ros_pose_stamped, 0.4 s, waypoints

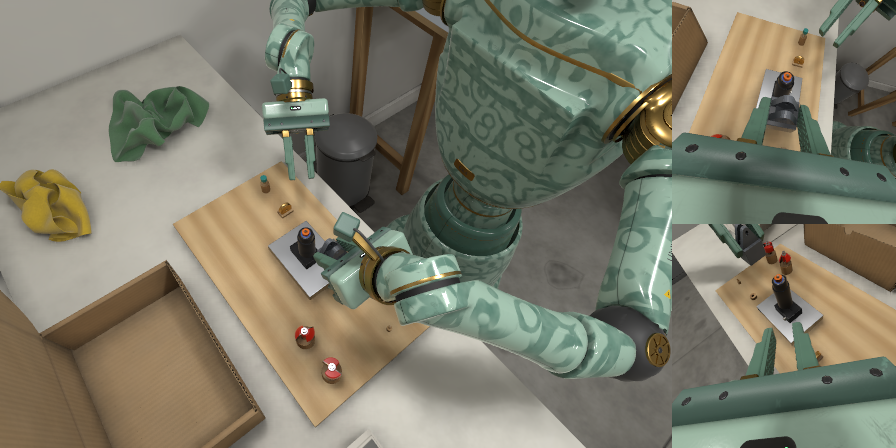R 519 -91 135, 38 73 -57, 89 -46 0, 22. L 566 77 154, 8 -74 -67, -99 -10 0, 33. Base. Camera 729 306 697, -31 -42 -85, -83 56 2
right_pose: {position: {x: 0.5190, y: -0.0914, z: 0.1352}, orientation: {x: -0.755, y: -0.461, z: -0.398, w: 0.242}}
right_gripper: {position: 0.0220}
left_pose: {position: {x: 0.5658, y: 0.0769, z: 0.1542}, orientation: {x: 0.679, y: -0.613, z: 0.300, w: 0.271}}
left_gripper: {position: 0.0334}
base: {forward: 0.0000, left: 0.0000, turn_left: 0.000}

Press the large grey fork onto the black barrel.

right_pose: {position: {x: 0.5189, y: -0.0913, z: 0.1355}, orientation: {x: -0.755, y: -0.462, z: -0.398, w: 0.242}}
left_pose: {position: {x: 0.5672, y: 0.0744, z: 0.1581}, orientation: {x: 0.672, y: -0.621, z: 0.296, w: 0.274}}
left_gripper: {position: 0.0234}
